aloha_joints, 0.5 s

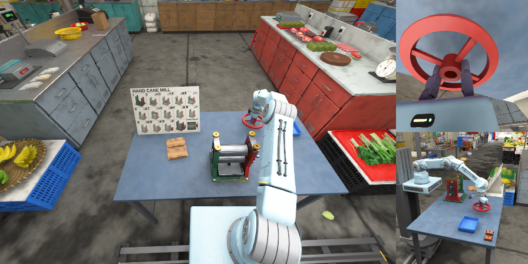R joints 19 73 10 49 -31 70 -73, 730 -182 63, -1 0 -100, -70 71 0, 36. Torso joints 595. Base. Head 0 49. Camera 18 184 779, 65 0 -76, 0 -100 0
[0.332, 1.272, 0.182, 0.854, -0.543, 1.216, -1.279, 0.51, 0.595, 0.000, 0.000, 0.000, -0.002, 0.860]

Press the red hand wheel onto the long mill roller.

[0.549, 1.136, 0.314, 1.117, -0.303, 1.255, -1.180, 0.38, 0.595, 0.000, 0.000, 0.000, -0.003, 0.860]
